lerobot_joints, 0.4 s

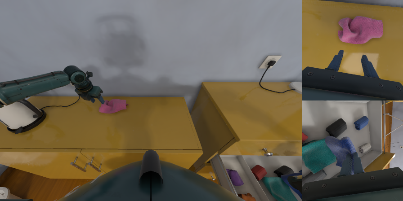R joints 53 83 -123 63 45 -26 38, 187 -792 183, 0 -63 -78, 0 -78 63, 8. L joints 87 56 -94 93 79 -71 29, 544 313 390, 26 0 -97, -16 -99 -4, 50. Torso joints 428. Base. Head 0 43. Camera 112 0 798, 73 0 -68, 0 -100 0
{"right_j1.pos": 52.9, "right_j2.pos": 83.0, "right_j3.pos": -123.3, "right_j4.pos": 63.1, "right_j5.pos": 44.9, "right_j6.pos": -25.9, "right_j7.pos": 38.2, "right_grip.pos": 7, "left_j1.pos": 86.7, "left_j2.pos": 56.2, "left_j3.pos": -94.3, "left_j4.pos": 92.6, "left_j5.pos": 78.5, "left_j6.pos": -71.0, "left_j7.pos": 29.1, "left_grip.pos": 46, "t1.pos": 428.0, "forward.pos": 0.0, "left.pos": 0.0, "turn_left.pos": 0.0, "pan.pos": -0.1, "tilt.pos": 43.1}

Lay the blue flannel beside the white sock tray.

{"right_j1.pos": 46.0, "right_j2.pos": 74.8, "right_j3.pos": -123.8, "right_j4.pos": 54.0, "right_j5.pos": 44.3, "right_j6.pos": -22.4, "right_j7.pos": 46.2, "right_grip.pos": 4, "left_j1.pos": 86.7, "left_j2.pos": 56.2, "left_j3.pos": -94.3, "left_j4.pos": 92.6, "left_j5.pos": 78.5, "left_j6.pos": -71.0, "left_j7.pos": 29.1, "left_grip.pos": 46, "t1.pos": 428.0, "forward.pos": 0.1, "left.pos": 0.1, "turn_left.pos": 0.0, "pan.pos": 0.0, "tilt.pos": 43.1}
